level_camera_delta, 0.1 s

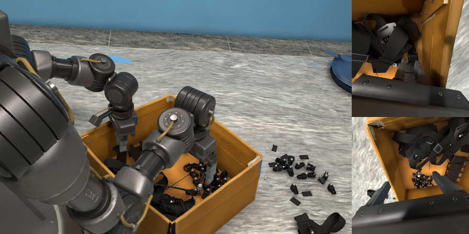R 111 847 819, 7 100 7, -74 0 68, 110. L -83 966 1006, 0 100 1, -41 0 91, 21. Camera 1064, 5 64 76, 100 -8 0

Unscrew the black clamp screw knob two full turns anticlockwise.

R500500500 L500499500500558501500
